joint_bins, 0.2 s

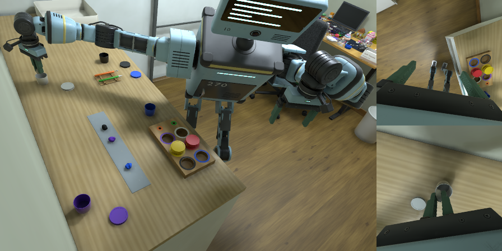R joints -45 69 99 45 72 -102 -37, 70 -863 83, 1 1 -100, -53 -85 -1, 12. L joints 138 25 -70 91 -74 115 -107, 487 112 281, 0 0 -100, 0 -100 0, 110. Torso joints 323. Base. Camera 1061 -338 791, -70 14 -70, 4 99 16

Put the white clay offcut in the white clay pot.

126 132 132 115 125 130 119 22 128 128 128 128 128 128 128 255 128 128 128 128
